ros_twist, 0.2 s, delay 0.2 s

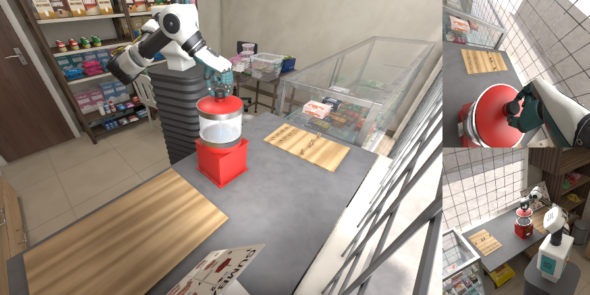R 464 -474 335, 2 -2 -100, 94 34 1, 17, tips 15 24 124, 15 68 126, 6 44 74, -10 40 67, -22 39 59. Base. Camera 744 -1013 584, -37 70 -61, 89 45 -3

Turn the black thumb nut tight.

twist: {linear: {x: 0.002, y: 0.001, z: 0.000}, angular: {x: 0.00, y: 0.00, z: 0.00}}
gripper: {position: 0.000}
thumb: {thumb_x: 0.005, thumb_y: 0.091, thumb_z: -0.020}
index: {index_x: 0.009, index_y: -0.064, index_z: -0.028}
middle: {middle_x: 0.000, middle_y: 0.000, middle_z: -0.016}
ring: {ring_x: 0.000, ring_y: 0.000, ring_z: -0.016}
little: {little_x: -0.002, little_y: 0.004, little_z: -0.006}
cmd_vel: {linear: {x: 0.000, y: 0.000}, angular: {z: 0.00}}
